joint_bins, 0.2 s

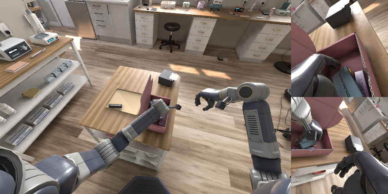R joints 61 42 -54 100 55 -87 -23, 492 -264 1004, 0 0 -100, 82 57 0, 24, tips 15 27 124, 24 66 126, 6 67 125, -10 40 66, -21 39 60. L joints -19 32 -29 65 -15 -71 55, 547 -44 844, 0 0 -100, -99 -11 0, 92, tips 15 7 125, 24 -100 126, 6 -100 126, -10 -41 63, -21 -39 59. Torso joints 653. Base. Head 4 50. Camera 111 4 1510, 64 5 -77, 7 -100 0

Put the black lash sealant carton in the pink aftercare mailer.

128 128 128 128 128 128 128 65 128 128 128 128 128 128 128 128 128 128 128 128 128 128 128 129 131 130 143 131 112 121 241 128 127 128 128 128 128 128 129 128 128 128 130 128 128 128 128 128 128 128 128 128
